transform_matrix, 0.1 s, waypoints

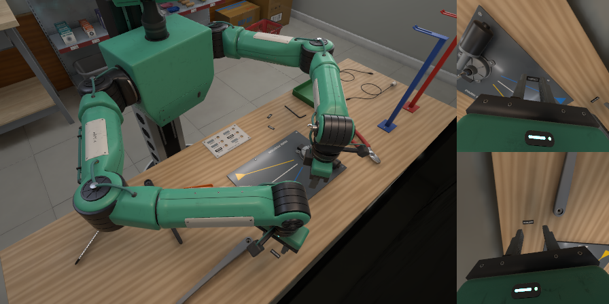R 717 -184 49, 0 1 -100, -99 -12 0, 42. L 687 41 62, 1 0 -100, 45 -89 0, 27. Base. Camera 798 -430 694, -45 46 -77, 72 69 -2
right matrix: 0.122 -0.993 -0.004 0.717 -0.993 -0.122 0.008 -0.184 -0.008 0.003 -1.000 0.049; gripper: 0.042
left matrix: 0.892 0.452 0.009 0.687 0.452 -0.892 0.003 0.041 0.010 0.002 -1.000 0.062; gripper: 0.027
base: 0.000 0.000 0.000

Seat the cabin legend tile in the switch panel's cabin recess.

right matrix: 0.071 -0.997 0.000 0.725 -0.997 -0.071 0.007 -0.186 -0.007 -0.001 -1.000 0.040
left matrix: 0.770 0.638 -0.001 0.649 0.638 -0.770 0.001 0.034 0.000 -0.001 -1.000 0.065; gripper: 0.021
